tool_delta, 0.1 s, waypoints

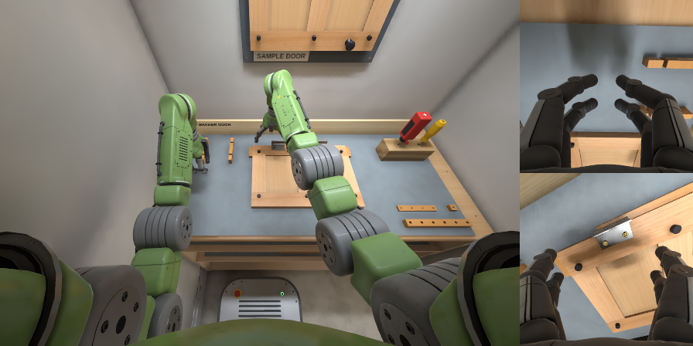R 59 598 558, 0 100 0, 93 0 -38, 126, tips 18 -72 147, 18 71 147, -18 72 147, -18 -71 147. L -219 586 429, 0 100 0, 0 0 100, 22, tips 19 19 146, 18 -19 147, -18 -20 147, -18 20 146. Base. Head 0 56. Camera 689, 0 83 56, 100 0 0

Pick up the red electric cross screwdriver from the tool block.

R500501500500500502500t500501500i500501500m500501500r500499499 L500500500500500500501t500500500i500500501m500500500r500500500 B500500500 E499499
